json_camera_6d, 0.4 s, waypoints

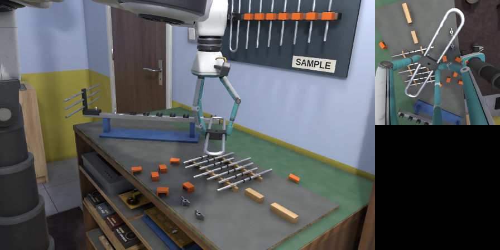R 48 14 799, -2 95 32, -99 -5 10, 35, tips 0 -57 199, 6 4 200, -7 4 200. Base. Camera 453, 2 -95 -32
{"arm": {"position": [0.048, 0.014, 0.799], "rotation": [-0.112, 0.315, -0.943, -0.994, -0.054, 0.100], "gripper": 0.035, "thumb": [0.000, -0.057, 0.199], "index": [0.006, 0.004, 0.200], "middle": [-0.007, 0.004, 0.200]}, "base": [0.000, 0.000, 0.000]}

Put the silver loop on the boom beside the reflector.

{"arm": {"position": [-0.062, -0.024, 0.934], "rotation": [-0.103, 0.316, -0.943, -0.994, -0.059, 0.089], "gripper": 0.021, "thumb": [0.000, -0.038, 0.199], "index": [-0.003, -0.010, 0.195], "middle": [0.003, -0.011, 0.195]}, "base": [0.000, 0.000, 0.000]}
